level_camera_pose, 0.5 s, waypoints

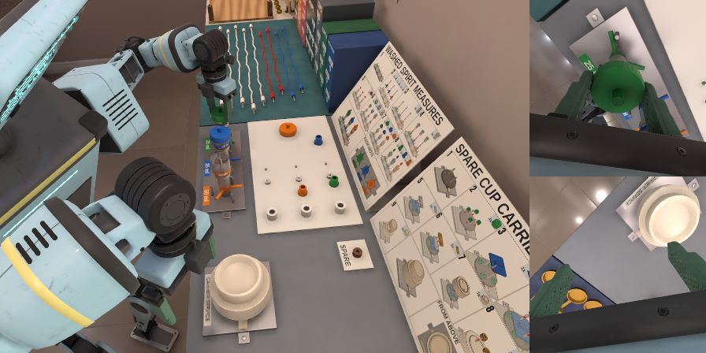R -138 517 279, 0 100 0, 41 0 91, 110. L -157 634 892, 0 100 0, 77 1 -63, 56. Base. Camera 755, -3 71 70, 100 4 0
R465629320500600500541500591110 L461658473500600500577501437056 B500500500

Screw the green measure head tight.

L461659473500600501555501417045
